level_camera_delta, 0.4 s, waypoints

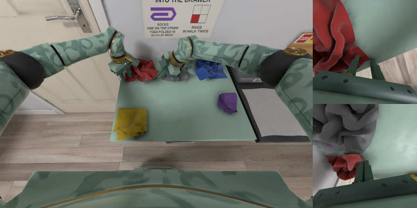R 17 471 443, -52 85 9, 25 26 -93, 2. L -159 482 438, 2 100 0, -63 2 -77, 33. Base. Head 0 60. Camera 1271, 0 87 50, 100 0 0

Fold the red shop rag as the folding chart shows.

R500500500500500500499 L497514499 B500500500 E500500
